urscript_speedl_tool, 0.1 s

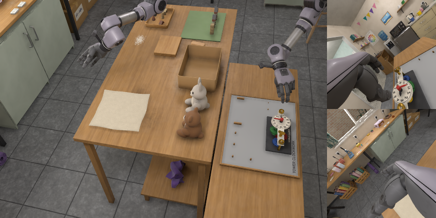R -454 951 1178, -66 49 -57, -41 40 82, 96, tips 15 -12 123, 26 105 124, 5 106 125, -16 106 122, -40 102 103. L 497 1109 1044, 11 88 -46, -1 46 89, 60, tips 14 -9 124, 24 -84 125, 5 -84 125, -11 -40 66, -27 -37 59. Base. Camera 1305, -5 74 67, 100 6 0

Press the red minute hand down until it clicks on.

halt
